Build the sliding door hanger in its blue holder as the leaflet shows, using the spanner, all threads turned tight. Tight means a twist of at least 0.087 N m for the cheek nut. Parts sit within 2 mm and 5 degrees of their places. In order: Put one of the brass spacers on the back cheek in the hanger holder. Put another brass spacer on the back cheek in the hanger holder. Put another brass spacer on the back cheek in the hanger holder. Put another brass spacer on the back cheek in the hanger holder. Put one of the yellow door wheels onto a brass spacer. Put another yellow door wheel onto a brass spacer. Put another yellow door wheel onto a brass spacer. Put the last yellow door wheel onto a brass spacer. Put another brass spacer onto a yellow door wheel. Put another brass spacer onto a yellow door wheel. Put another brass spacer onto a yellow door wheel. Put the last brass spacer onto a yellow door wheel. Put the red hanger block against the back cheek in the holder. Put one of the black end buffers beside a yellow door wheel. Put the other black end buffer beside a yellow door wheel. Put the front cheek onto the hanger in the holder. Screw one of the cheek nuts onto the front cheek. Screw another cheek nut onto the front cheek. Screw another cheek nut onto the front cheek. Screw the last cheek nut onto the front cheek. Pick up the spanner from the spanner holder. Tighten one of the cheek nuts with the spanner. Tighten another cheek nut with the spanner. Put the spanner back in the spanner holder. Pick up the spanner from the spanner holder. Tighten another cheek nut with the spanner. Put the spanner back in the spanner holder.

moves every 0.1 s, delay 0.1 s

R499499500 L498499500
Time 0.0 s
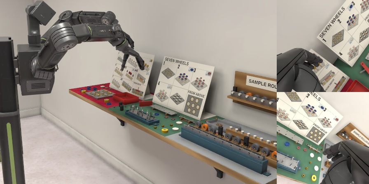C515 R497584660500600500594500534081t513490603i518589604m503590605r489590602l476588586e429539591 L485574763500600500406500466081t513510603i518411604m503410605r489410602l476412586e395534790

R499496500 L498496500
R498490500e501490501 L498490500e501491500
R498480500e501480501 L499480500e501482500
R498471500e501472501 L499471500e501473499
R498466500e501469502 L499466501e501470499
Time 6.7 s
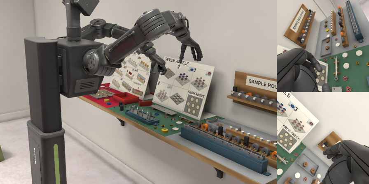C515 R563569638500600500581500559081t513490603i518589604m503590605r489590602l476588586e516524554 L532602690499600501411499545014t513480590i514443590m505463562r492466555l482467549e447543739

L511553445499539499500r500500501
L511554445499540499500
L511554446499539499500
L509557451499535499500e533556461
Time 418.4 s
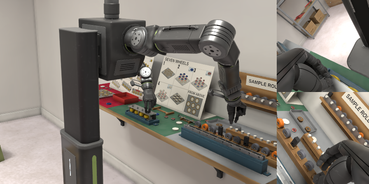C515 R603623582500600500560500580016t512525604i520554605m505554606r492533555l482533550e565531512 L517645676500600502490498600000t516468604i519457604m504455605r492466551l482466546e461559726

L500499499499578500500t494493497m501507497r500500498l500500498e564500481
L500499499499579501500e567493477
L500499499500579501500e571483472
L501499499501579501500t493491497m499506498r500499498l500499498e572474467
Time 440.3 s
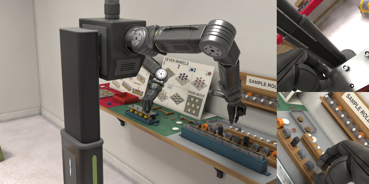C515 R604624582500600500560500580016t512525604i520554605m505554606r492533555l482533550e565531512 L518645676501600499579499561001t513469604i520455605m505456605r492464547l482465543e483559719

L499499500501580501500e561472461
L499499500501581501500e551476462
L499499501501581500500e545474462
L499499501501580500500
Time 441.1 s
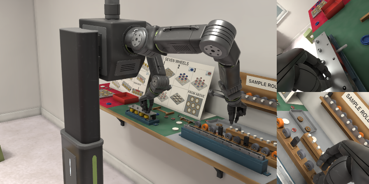C515 R604624582500600500560500580016t512525604i520554605m505554606r492533555l482533550e565531512 L518645676500600499569499428001t513469604i520455605m505456605r492464547l482465543e510545700

Lt497494498i499503499
Ll500500501
Lm500503499
Lt499497499i500502499m500501499
L498499500t500501500i500500499m500501500l500500499
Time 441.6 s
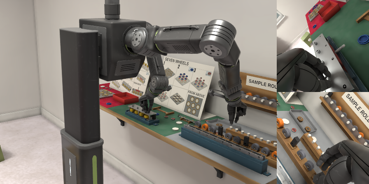C515 R604624582500600500560500580016t512525604i520554605m505554606r492533555l482533550e565531512 L518645676500600500566500425002t512469605i520454605m505455606r492464547l481465543e511545699

Li500499500m500499500l500500499
L498498500t500502500i500498500m500498500
L499495500t500502500i500498500m500497500e502493498
L499490500500499499500t500504500i500496500m500496500e501490499
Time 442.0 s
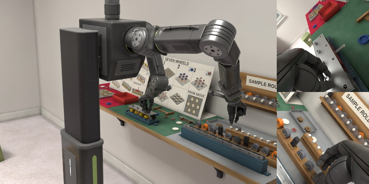C515 R604624582500600500560500580016t512525604i520554605m505554606r492533555l482533550e565531512 L517645676500600500566500425006t513472605i521452605m505454606r492464547l481465543e511545699

L500485500500493499500t500508500i500490500m500489500r500500501l500500502
L501482500500483500500t500506500r500502505l500501503
L503482501500471500500i499494500r500501504l501502505
L505485501500461500500l501501503
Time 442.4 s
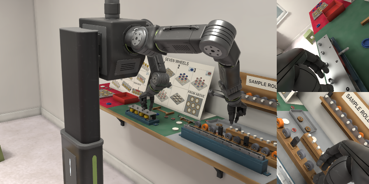C515 R604624582500600500560500580016t512525604i520554605m505554606r492533555l482533550e565531512 L518640676500600500573500432022t512478605i521443605m505444606r492466550l481466545e511541700

L507488501500453500500r500500502
L508490500500448500500l500500501e484505517
L509491500500445500500r500500502e483506517
L509493501500443500500l500500501e481506518
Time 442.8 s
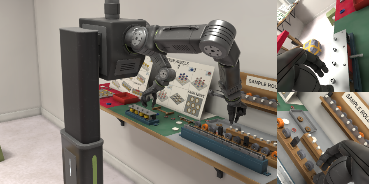C515 R604624582500600500560500580016t512525604i520554605m505554606r492533555l482533550e565531512 L520637676500600500596500473024t512479605i520443605m505442606r492466553l482467548e506542705

L510494501499443500500r500500502l500500501e477507520
L509495501499443500500l500500501e476506520
L510496501499443500500l500500501e474505520
L510497501500442500500r500500501l501501501e473506520
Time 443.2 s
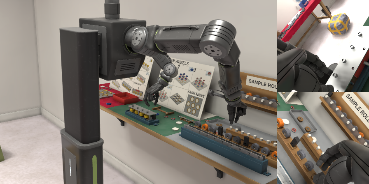C515 R604623582500600500560500580016t512525604i520554605m505554606r492533555l482533550e565531512 L523635676500600500594500533024t512479605i520443605m505442606r492466555l482467549e500543710

L511497501500442500500e467511522
L511497501500442500500e464512522
L511496501499443499500
L511496501499443499500e459510520
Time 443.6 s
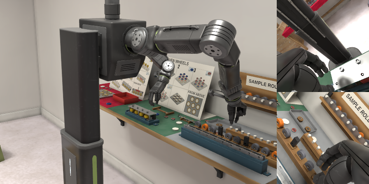C515 R604624582500600500560500580016t512525604i520554605m505554606r492533555l482533550e565531512 L527634676499600501559500581024t512479605i520443605m505442606r492466555l482468550e491546717

L512497501499443499500
L513497500500442499500
L514496501500442499500
L514496501500442499500
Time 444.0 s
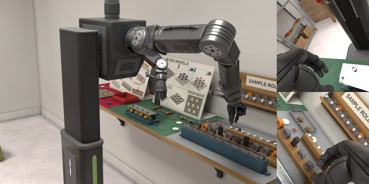C515 R604623582500600500560500580016t512525604i520554605m505554606r492533555l482533550e565531512 L531633677500600501502499600024t512479605i520443605m505442606r492466555l482468550e480548723

L514495501499444499500e481490507
L515495500499446499500e491483504
L514496499499451498500e508472498
L512496498499459498500e513475496
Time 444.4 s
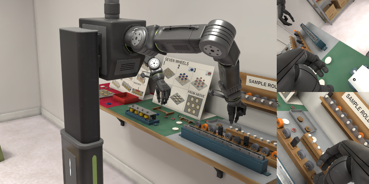C515 R604623582500600500560500580016t512525604i520554605m505554606r492533555l482533550e565531512 L536632678499600501446498584024t512479605i520443605m505442606r492466555l482468550e474544725

Re500500500 L510496495498467498500e500497500
L509496495498472499500
L510498497499470499500
L514499501500461499500
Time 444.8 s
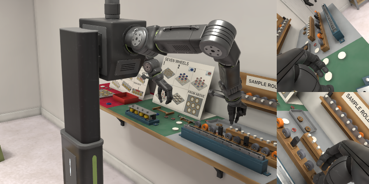C515 R604624581500600500560500580016t512525604i520554605m505554606r492533555l482533550e565531512 L540631676499600500420499559024t512479605i520443605m505442606r492466555l482468550e475541725

L519502504501452499500
L523505504501445498500e496557489
L528510504501442498500e512553482
L532518502500443498500e527550475
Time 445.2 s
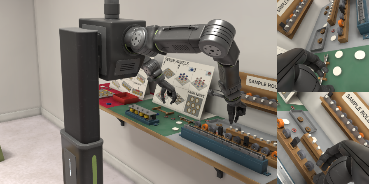C515 R603623582500600500560500580016t512525604i520554605m505554606r492533555l482533550e565531512 L545633677498600500401498516024t512479605i520443605m505442606r492466555l482468550e469558725

L536525501500446498500e536548469
L541534501501453498500e543545462
L544538500501462499500e545540458
L543539500501473499500e542532459
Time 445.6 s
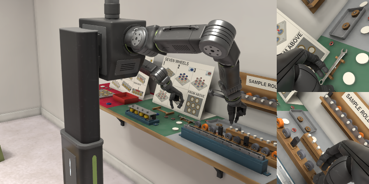C515 R604623582500600500560500580016t512525604i520554605m505554606r492533555l482533550e565531512 L557640677499600499407499462024t512479605i520442605m505442606r492466555l482468550e477572717

L539537499501483499500
L532530500
L524523500
L514514500
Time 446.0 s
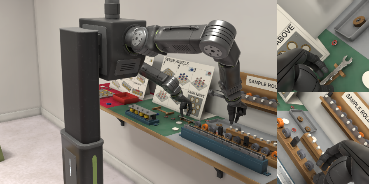C515 R604624582500600500560500580016t512525604i520554605m505554606r492533555l482533550e565531512 L569651678500600500417500445024t512479605i520442605m505442606r492466555l482468550e489580705

L507507499
hold
hold
hold
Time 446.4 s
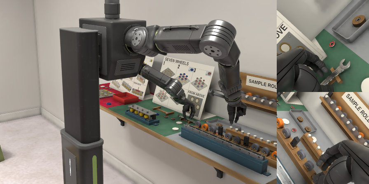C515 R604624582500600500560500580016t512525604i520554605m505554606r492533555l482533550e565531512 L572654677500600500417500445024t512479605i520442605m505442606r492466555l482468550e491582702

L499500505500499500500
L499499509500497500500
L499499510
hold
hold
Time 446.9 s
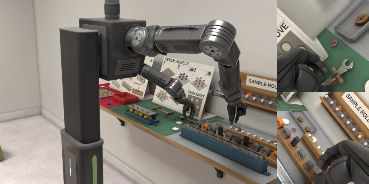C515 R604624582500600500560500580016t512525604i520554605m505554606r492533555l482533550e565531512 L572654679500600500418500443024t512479605i520442605m505442606r492466555l482468550e491582702

hold
hold
L498504500
L498507500
L498509500
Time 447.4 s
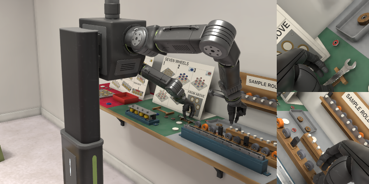C515 R604624582500600500560500580016t512525604i520554605m505554606r492533555l482533550e565531512 L572654680500600500418500443024t512479605i520442605m505442606r492466555l482468550e491582702

L499507500
hold
hold
hold
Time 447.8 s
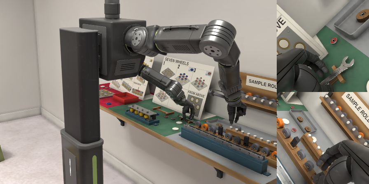C515 R604624582500600500560500580016t512525604i520554605m505554606r492533555l482533550e565531512 L572657680500600500418500443024t512479605i520442605m505442606r492466555l482468550e491583701

hold
Lt500494500i500504501m500506500
hold
L498500500i500505500m500506500
Lm500502499
Lt501488496i499508498m500507497r500500499
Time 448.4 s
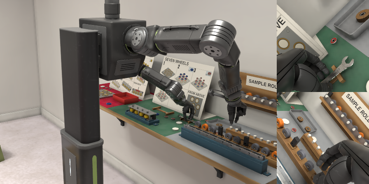C515 R604624582500600500560500580016t512525604i520554605m505554606r492533555l482533550e565531512 L572657680500600500418500443014t513474605i520446606m505448606r492466555l482468550e491583701

Lt500498500i500503500m500502500r500501500
Lt501491497i500505498m500505498
Lt502478490i499511495m500511494r500500498l500499498
Lt504468483i497515493m499515492l500500498
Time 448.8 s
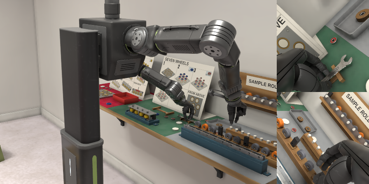C515 R604624582500600500560500580016t512525604i520554605m505554606r492533555l482533550e565531512 L572657680500600500418500443008t513471604i520450605m505451605r492467555l482468550e491584701

Lt504472485i497513494m499513493r500500497
L499499500m499514493r500500498l501500498
Lt503474487i499514494m501513493r500500498
Lt501476488m501512494r500500498l501500498
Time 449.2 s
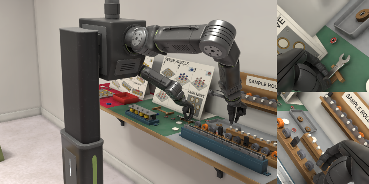C515 R604624582500600500560500580016t512525604i520554605m505554606r492533555l482533550e565531512 L572657680500600500418500443005t514468603i518450605m504452604r492466552l482467547e491584701

Lt501477489r500500498l500500498
Lt500478490i500513495m499510495r500500498
Lt499481491i500511496m497509495r500500498l500500498
Lt499483493i499509497m498508496l500499499
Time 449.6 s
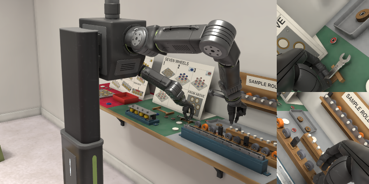C515 R604624582500600500560500580016t512525604i520554605m505554606r492533555l482533550e565531512 L572657680500600500418500443005t514469604i519451605m507452604r492467550l483467545e491584701

Lt500486495i498507498m499507497r499499498l500499499
Lt501487495i498506498
Li499506498l500499499
Lt501488496i500505498m499507497r500499499
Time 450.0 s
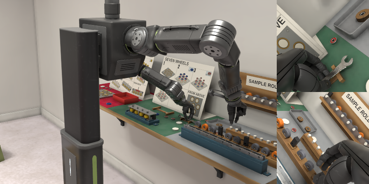C515 R604624582500600500560500580016t512525604i520554605m505554606r492533555l482533550e565531512 L572657680500600500418500443006t512470604i519451605m506451605r492466548l482466544e491584701

Ll501502502
hold
Li499505498
Lt501487495
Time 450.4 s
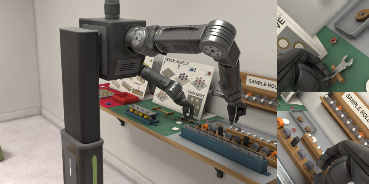C515 R604624582500600500560500580016t512525604i520554605m505554606r492533555l482533550e565531512 L572657680500600500418500443006t512470604i520451605m505451605r492465547l483468545e491584701

hold
hold
hold
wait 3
L499495500
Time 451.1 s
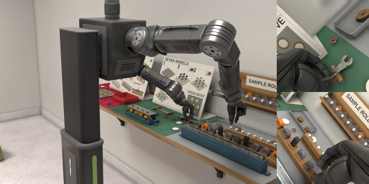C515 R604624582500600500560500580016t512525604i520554605m505554606r492533555l482533550e565531512 L572657680500600500418500443006t512470604i520451605m505451605r492465547l483468545e491584701

L497491501
L492486502500502500500
L485484504500505500500e489489517
L475484507500508500500e480487524
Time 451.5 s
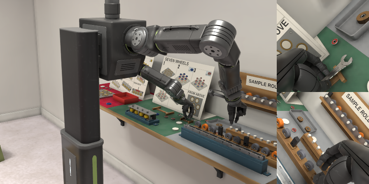C515 R604624582500600500560500580016t512525604i520554605m505554606r492533555l482533550e565531512 L571654680500600500418500443006t512470604i520451605m505451605r492465547l483468545e490583702

L465486510499511500500e471485529
L455487513499514500500
L446488515499517501500
L439487517500519500500
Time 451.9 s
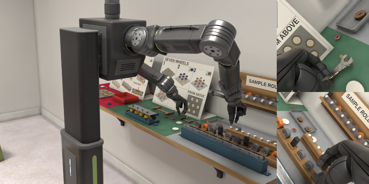C515 R604624582500600500560500580016t512525604i520554605m505554606r492533555l482533550e565531512 L561650683501600500412500453006t512470604i520451605m505451605r492465547l483468545e483579710

L434486519500521500500
L431485519500522500500e434469530
L429485520500522501500
L430486519499522501500
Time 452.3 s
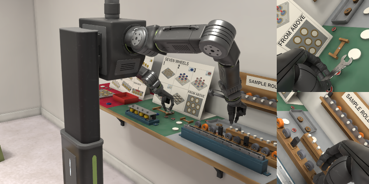C515 R604624582500600500560500580016t512525604i520554605m505554606r492533555l482533550e565531512 L542646689501600501404501473006t512470604i520451605m505451605r492465547l483468545e465572721

L433487518499521501500
L441490516499519500500
L450494513499516500500
L464501509499511500500
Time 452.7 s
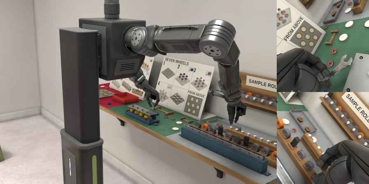C515 R603623582500600500560500580016t512525604i520554605m505554606r492533555l482533550e565531512 L523642695500600500400501494006t512470604i520451605m505451605r492465547l483468545e445562726

L477507506
L488508503500503501500
hold
hold
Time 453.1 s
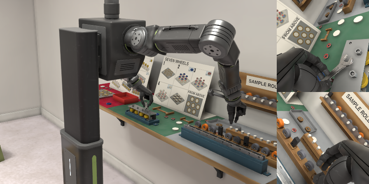C515 R603623582500600500560500580016t512525604i520554605m505554606r492533555l482533550e565531512 L516644697500600500400500502006t512470604i520451605m505451605r492465547l483468545e436559726

hold
hold
L499500497502500499500
L499500494504500497500
L499501491506500496500
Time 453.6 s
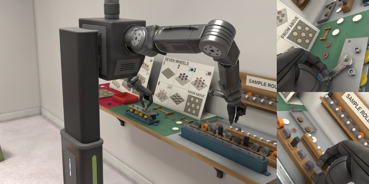C515 R603623582500600500560500580016t512525604i520554605m505554606r492533555l482533550e565531512 L516644697500600500400500502006t512470604i520451605m505451605r492465547l483468545e436559726

L499500490506500496500
L499500491506499496500
L499500493
L499500494
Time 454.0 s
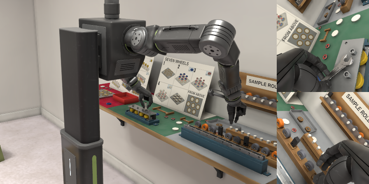C515 R603623582500600500560500580016t512525604i520554605m505554606r492533555l482533550e565531512 L516644695504600506400504502006t512470604i520451605m505451605r492465547l483468545e436562725

L500500493501500499500
L500500493
L501499493
L501499492
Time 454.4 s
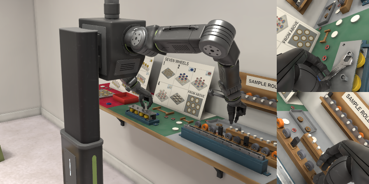C515 R604623582500600500560500580016t512525604i520554605m505554606r492533555l482533550e565531512 L516645693505600508400505501006t512470604i520451605m505451605r492465547l483468545e436563724

L501499493
L502499495500503500500
L503500497500506500500
L505500499500512500500e509493504
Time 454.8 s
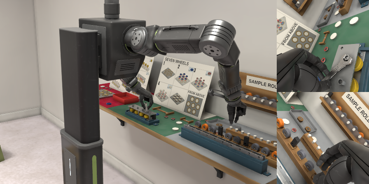C515 R604623582500600500560500580016t512525604i520554605m505554606r492533555l482533550e565531512 L517645691505600508400505502006t513469604i520451605m505451605r492465547l483468545e437564724

L507500499500517500500e513490505
L509499499500521500500e516486507
L510499498500523500500e519485507
L510499497500523500500e523484507
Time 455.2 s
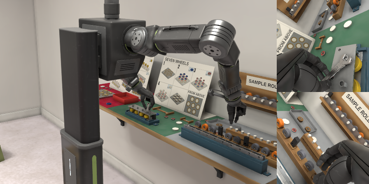C515 R603623582500600500560500580016t512525604i520554605m505554606r492533555l482533550e565531512 L519645690506600508402505517006t513469604i520450605m505451605r492465547l483468545e440562725

L510499496500523499500e527481507
L510499495500523499500e532480506
L509499495500523500500
L509499495500523500500
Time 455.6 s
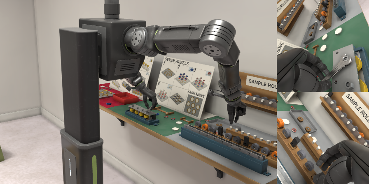C515 R604623582500600500560500580016t512525604i520554605m505554606r492533555l482533550e565531512 L522645689508599506409505540006t512470604i520451605m505451605r492465547l483468545e447557727

L509499494500523500500
L508499494500523500500
L508499494500522500500
L506498495500519500500
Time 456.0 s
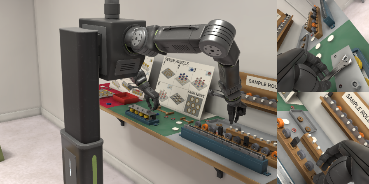C515 R604623582500600500560500580016t512525604i520554605m505554606r492533555l482533550e565531512 L525645688510599503421506561006t512470604i520451605m505451605r492465547l483468545e460549728

L504498496501514500500
hold
L500499498
hold
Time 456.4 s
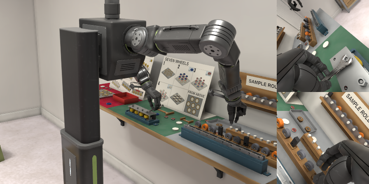C515 R604624582500600500560500580016t512525604i520554605m505554606r492533555l482533550e565531512 L527645686510599502433506574006t512470604i520451605m505451605r492465547l483468545e470543727

hold
L500499498500503500500e505499498
Re501500501 L501499497500506500500e505501499
L502499495500512500500
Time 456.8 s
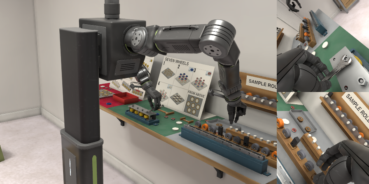C515 R604623582500600500560500580016t512525604i520554605m505554606r492533555l482533550e565531512 L527645686510599502434505575006t512470604i520451605m505451605r492465547l483468545e470543726

L503500494500515500500
L504500493500518501500e518498494
L504500492500519501500e518500494
L504499491500520500500e520501493
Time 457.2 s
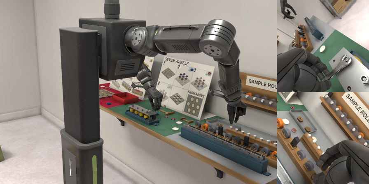C515 R604623582500600500560500580016t512525604i520554605m505554606r492533555l482533550e565531512 L528645685511599501444505583006t512470604i520451605m505451605r492465547l483468545e474542725

L503499491500520500500e519498493
L503499490500520500500e520501492
L502499491500520500500e517503493
L501499491500517500500e511504495
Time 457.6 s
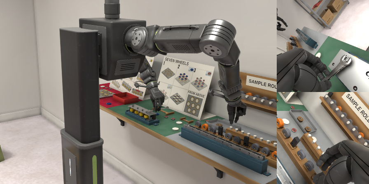C515 R604624582500600500560500580016t512525604i520554605m505554606r492533555l482533550e565531512 L530645682510599499463505593006t512470604i520451604m505452605r492465547l483468545e480542723

L500499493500513500500
hold
hold
hold
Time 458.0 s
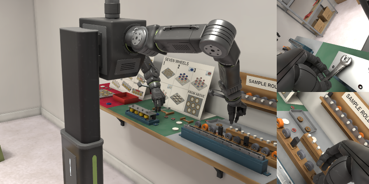C515 R604624582500600500560500580016t512525604i520554605m505554606r492533555l482533550e565531512 L531645680509600497478505597006t512470604i520451604m505452605r492465547l483468545e483543722

hold
L497500502500494500500
L497500504500488500500e485506506
L498499505500488500500
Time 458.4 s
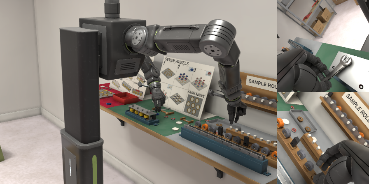C515 R604624582500600500560500580016t512525604i520554605m505554606r492533555l482533550e565531512 L531645680509600497478505597006t512470604i520451604m505452605r492465547l483468545e483543722

L499499504
L502499505
L505499505e497505501
L507498507e497507501
